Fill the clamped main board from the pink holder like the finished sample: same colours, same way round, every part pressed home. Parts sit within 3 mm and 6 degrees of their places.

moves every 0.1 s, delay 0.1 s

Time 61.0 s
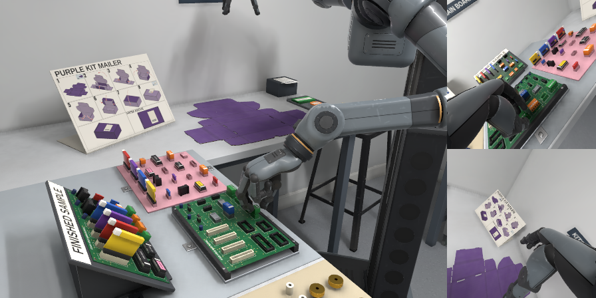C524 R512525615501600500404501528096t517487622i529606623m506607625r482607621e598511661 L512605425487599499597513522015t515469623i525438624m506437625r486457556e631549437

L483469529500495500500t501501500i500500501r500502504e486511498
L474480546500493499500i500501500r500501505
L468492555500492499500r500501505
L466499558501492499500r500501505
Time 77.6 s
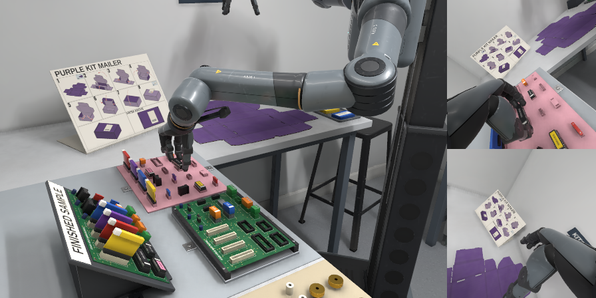C524 R512525615501600500404501528096t517487622i529606623m506607625r482607621e598511661 L469602465498600505549505413042t517483623i526428624m506420625r487458557e565543422

L535498447
L535499446500499499500
L535500447
L536501447
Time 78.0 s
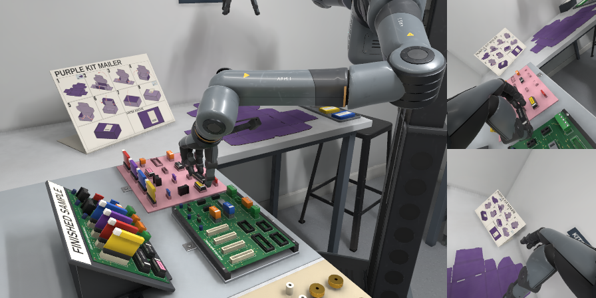C524 R512525615501600500404501528096t517487622i529606623m506607625r482607621e598511661 L484600443498600505549505413042t517483623i526428624m506420625r486458557e581537416

L536502447
L536503448
L536504448
L533506451500501499500
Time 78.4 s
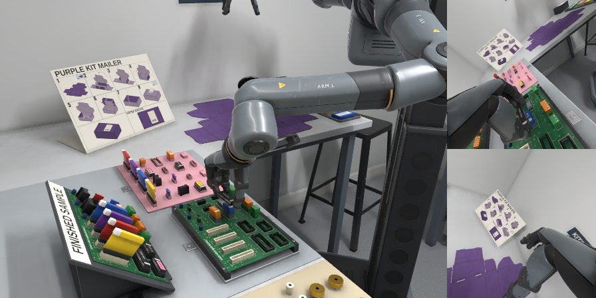C524 R512525615501600500404501528096t517487622i529606623m506607625r482607621e598511661 L499601421498600505549505413042t517483623i526428624m506420625r486458557e593536415

L531508455
L523509466
L514510480t499488499r500499500
L506509491
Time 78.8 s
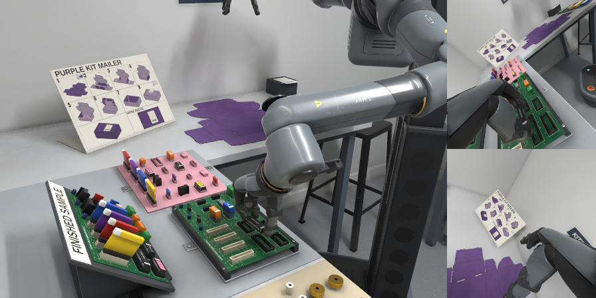C524 R512525615501600500404501528096t517487622i529606623m506607625r482607621e598511661 L512604403498600505549505413042t517483623i526428624m506420625r486458557e598536415

L502507497
L499504499
L499503500
hold
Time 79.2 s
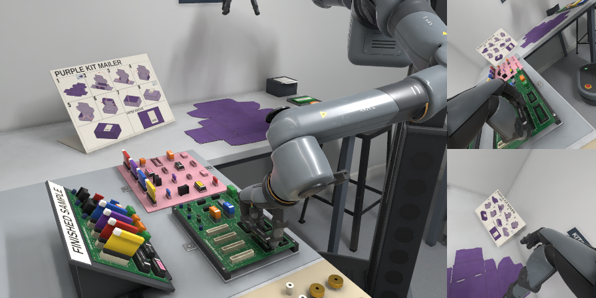C524 R512525615501600500404501528096t517487622i529606623m506607625r482607621e598511661 L513607400499600504549505413042t516483624i526428624m506420625r486457557e597537416

hold
hold
hold
L501501500501504500500
L502503499501507501500
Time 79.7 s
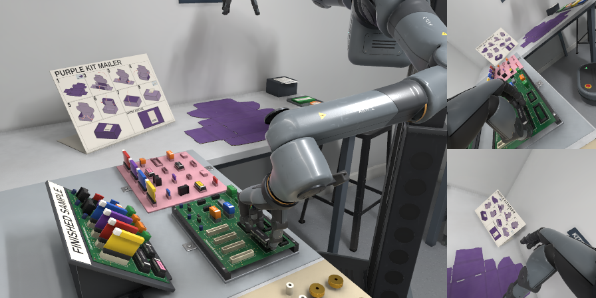C524 R512525615501600500404501528096t517487622i529606623m506607625r482607621e598511661 L513607400499600504549504413042t516483624i526428624m506420625r486457557e597537416

L501503499501505501500
L501503500
L501502500
L501503500500500499500
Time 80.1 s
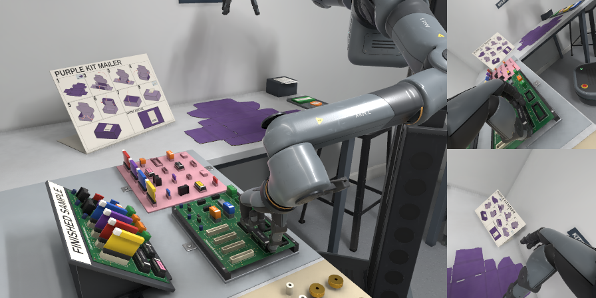C524 R512525615501600500404501528096t517487622i529606623m506607625r482607621e598511661 L513608400498600506543506410042t516483624i526428624m506420625r486457557e595538416

L500504500
L500504500
L501504500
hold
Lt501487498m500511498
hold
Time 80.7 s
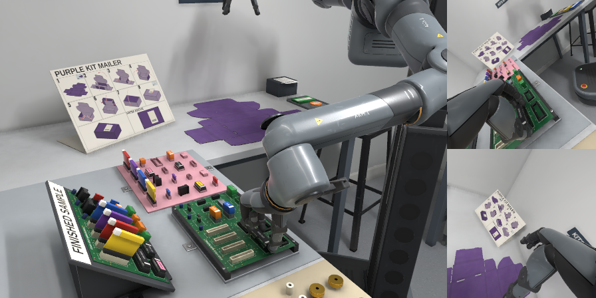C524 R512525615501600500404501528096t517487622i529606623m506607625r482607621e598511661 L513609400498600506543506410042t516483624i526428624m506420625r486457557e594539416

hold
L500502500
L500500500
L501499500
L501499500
L500499500
L500498500
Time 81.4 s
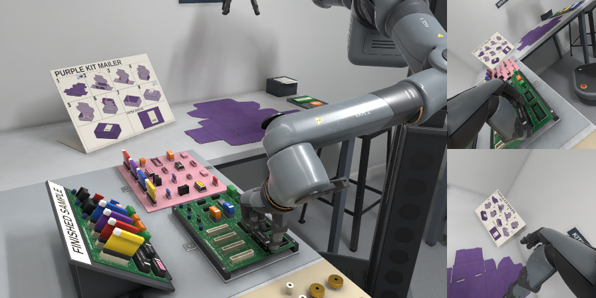C524 R512525615501600500404501528096t517487622i529606623m506607625r482607621e598511661 L514608400499600506543506410042t516482624i526428624m506420625r486457557e595538416

hold
hold
hold
L501499499499500502500
hold
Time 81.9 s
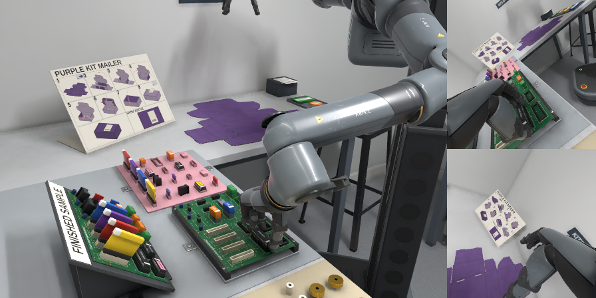C524 R512525615501600500404501528096t517487622i529606623m506607625r482607621e598511661 L514608400499600506543506410042t516482624i526428624m506420625r486457557e595538416

L501499499499500502500
L500501500
hold
L500503500
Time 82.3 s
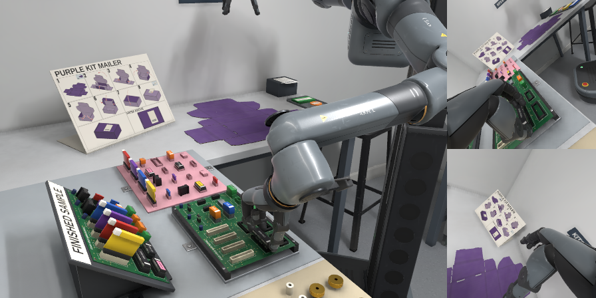C524 R512525615501600500404501528096t517487622i529606623m506607625r482607621e598511661 L514608399496600504543506410042t516482624i526428624m506420625r486457557e596538416

L500503500
L501503500
hold
L500502500
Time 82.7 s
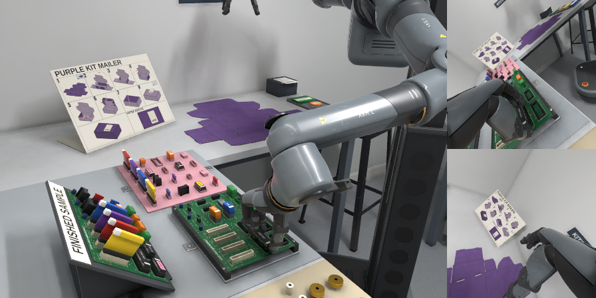C524 R512525615501600500404501528096t517487622i529606623m506607625r482607621e598511661 L514609399496600504543506410042t516482624i526428624m506420625r486457557e596539416

Lt502488498i501500500
hold
hold
Lt500494499m500506499
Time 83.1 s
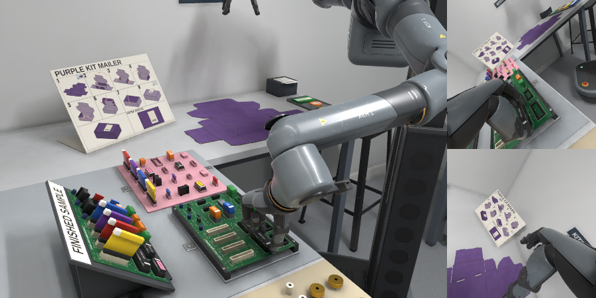C524 R512525615501600500404501528096t517487622i529606623m506607625r482607621e598511661 L514609399496600504543506410042t517482624i526428624m506420625r486457557e596539416

Lt499500500m500501500
Lt499501500i500499500m500499500
Lt499502500i500498500m500498500
Lt500502500i500497500m500498500
Lt500503500i500497500m500497500
Lt500505500i501492500m500496500r500502504
Lr500503506
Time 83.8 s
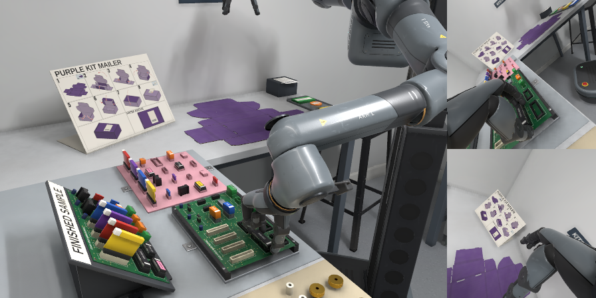C524 R512525615501600500404501528096t517487622i529606623m506607625r482607621e598511661 L514609399496600504543506410047t517485624i526425624m506417625r486457557e596539416

Lm500500499r500502507
Lm500503499r500501506
L500494500r500500504
L499485501m500502500e503490496
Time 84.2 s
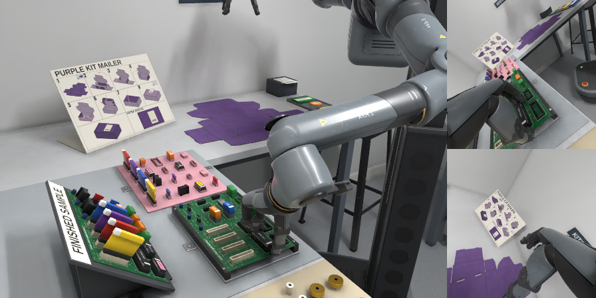C524 R512525615501600500404501528096t517487622i529606623m506607625r482607621e598511661 L514609399496600504543506410056t516489624i527418624m506415624r487460564e596539416

L492476509500499500500r500500501
L481471522500497500500r500500501
L470473536501496500500
L463479545501496500500
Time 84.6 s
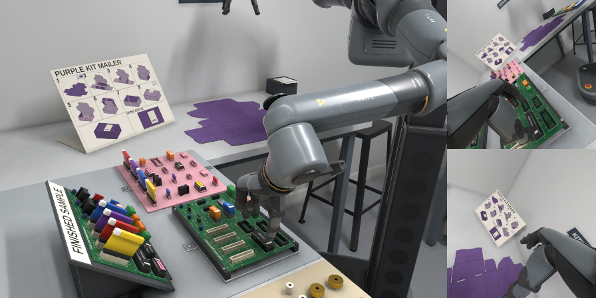C524 R512525615501600500404501528096t517487622i529606623m506607625r482607621e598511661 L510600404496600504545506411055t516489624i527418624m506417624r487460566e597535415

L460486549501495500500e484498498
L458491552501495500500e478497498
L458495552502495501500e474501500
L458498552502495501500e471505503
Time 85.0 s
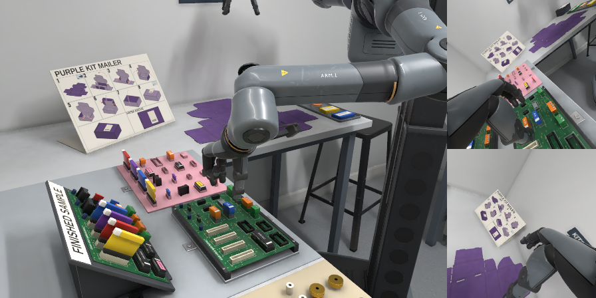C524 R512525615501600500404501528096t517487622i529606623m506607625r482607621e598511661 L494594424497600505551506414055t516489624i527418624m506417624r487460567e591534414

L459502552501495501500e468504504
L460505551501495501500
L468508542501496501500
L478510529
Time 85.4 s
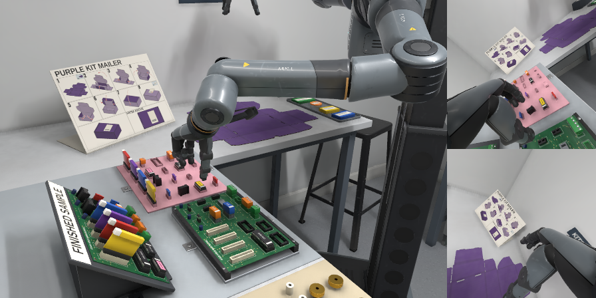C524 R512525615501600500404501528096t517487622i529606623m506607625r482607621e598511661 L476594446496600507557508418055t516489624i527418624m506417624r487460567e577535416

L489510515501499501500
L496508506
L500506502
L501504500
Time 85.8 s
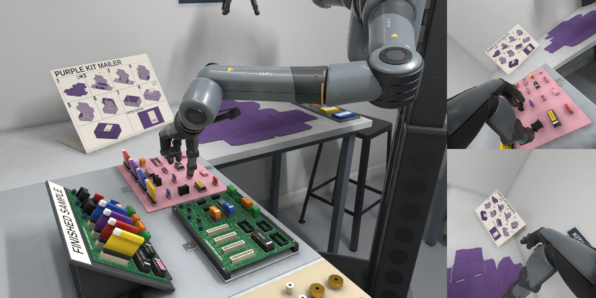C524 R512525615501600500404501528096t517487622i529606623m506607625r482607621e598511661 L470598455495600508559509420055t516489624i527418624m506417624r487460567e571539418

hold
hold
hold
L500500500
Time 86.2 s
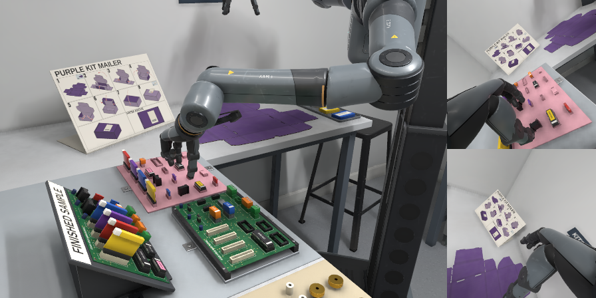C524 R512525615501600500404501528096t517487622i529606623m506607625r482607621e598511661 L470599455495600508559510420055t516489624i527418624m506417624r487460567e571539418

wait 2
L500508500t500494500i499506500m500505500
L500516500t500489500i499511500m500511500
L500520501t500488500i499512500m500512500
L500520501t500489500i499511500m500512500
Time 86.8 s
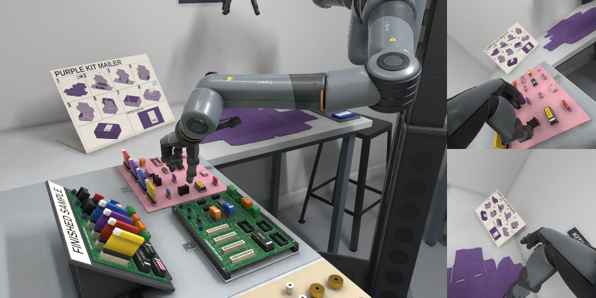C524 R512525615501600500404501528096t517487622i529606623m506607625r482607621e598511661 L470603455495600508559510420041t516483624i526426624m506424624r487460567e571541419

L501519500t500491500i500504500m500505500
L501516501t500497500i500504500m500505500
L500511501i500499500m500500501
L500507500t501498499i500502500m500502500r500500499
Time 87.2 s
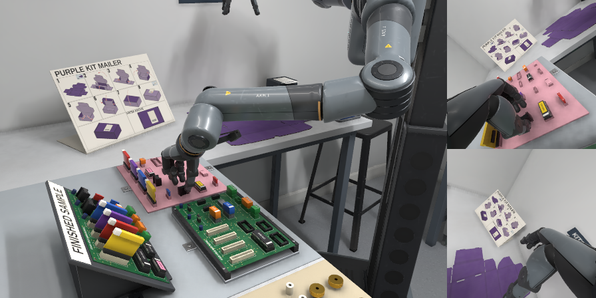C524 R512525615501600500404501528096t517487622i529606623m506607625r482607621e598511661 L470611455495599509559510420024t516474624i525433624m506433624r487460567e570545421

Lt500498500r500501500
L501502500t501497499m500502499r500500499
Lt501493498i500503499m500504498r500500498
Lt500499500i500501500m500501500r500499500
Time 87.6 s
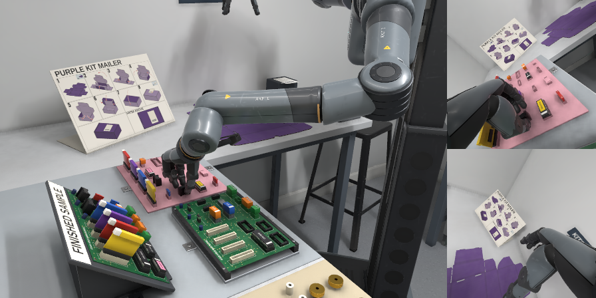C524 R512525615501600500404501528096t517487622i529606623m506607625r482607621e598511661 L470612455495600508559510420021t517471623i525434624m506434624r487460566e570546422

Lt500496500i500502500m500502500r500500499
Lt500493498i500503499m500503499r500500497
Lt500503501i500499501m500499501r500500501
Li500498501m500498501
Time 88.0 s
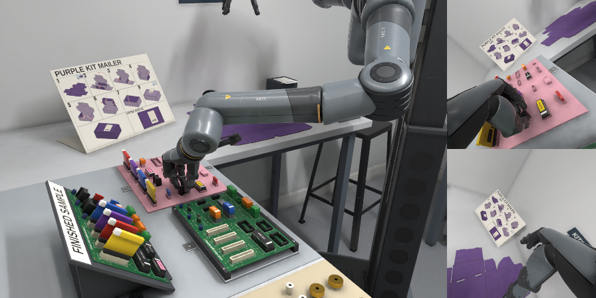C524 R512525615501600500404501528096t517487622i529606623m506607625r482607621e598511661 L470612455495600508559510420012t517465622i525437624m506437623r487460564e570546422

Lt500507502i500497501r500500503
Lt500500501i500503500m500502500
Lt500495500i499506500m500505500
Lt500494500
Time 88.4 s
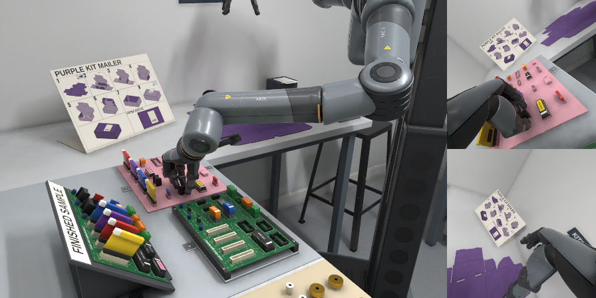C524 R512525615501600500404501528096t517487622i529606623m506607625r482607621e598511661 L470612455495600508559510420019t517471624i525436625m506436625r487460566e570546422

Lt500494500i499506500m500505500
Lt500495500i499506500m500505500
Lt500500499i500501500m500505500
Lt500496498i500504498m500501499
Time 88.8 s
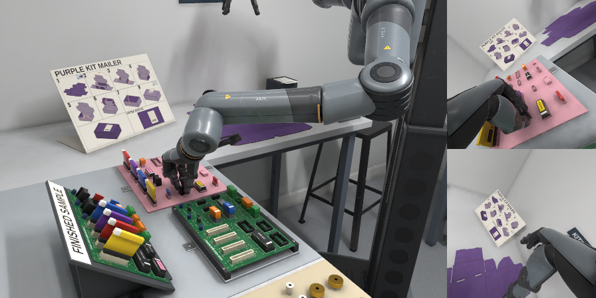C524 R512525615501600500404501528096t517487622i529606623m506607625r482607621e598511661 L470612455495600508559510420009t517467624i525441626m506441625r487460567e570546422

Lt501490497i500506498m500502498r500500498
Lt501484495i499508497m500503497r500500497
Lm500505498
L500499500t502486496r500500497
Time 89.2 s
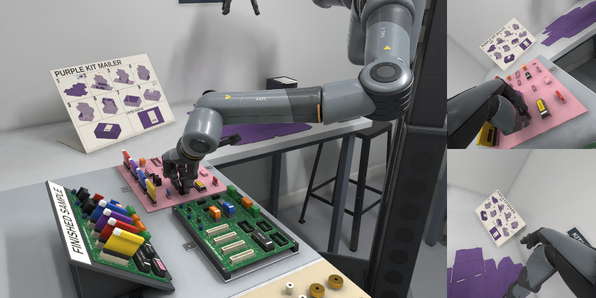C524 R512525615501600500404501528096t517487622i529606623m506607625r482607621e598511661 L470612455495600508559510420007t516466623i525442625m506442624r487460564e570546422

L500491498500499500500r500500497
L501483494500495499500
L504478484499485499500r500500497
L507478475499475500500
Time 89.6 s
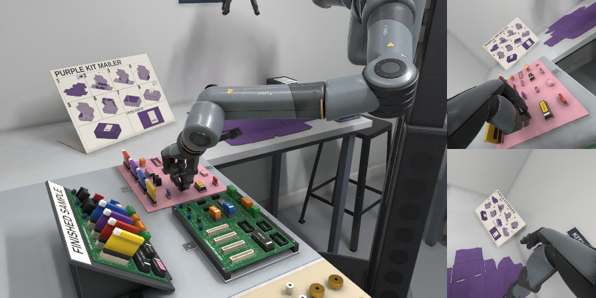C524 R512526615501600500404501528096t517487622i529606623m506607625r482607621e598511661 L470608453495600508563509423007t517465624i525441625m506442624r487460561e571544421

L510481469500468500500
L510486466500464500500i499508497m500506497r500499498
L510490465500463500500
L509494467500463500500
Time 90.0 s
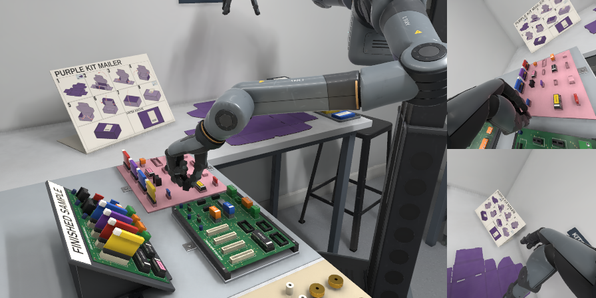C524 R512525615501600500404501528096t517487622i529606623m506607625r482607621e598511661 L475600440493600505592509461007t517465624i525442625m506442624r487459559e584536415

L509497466500462500500m500505498r500499498
L509499466500462500500
L509502468500465499500
L508504473500470499500
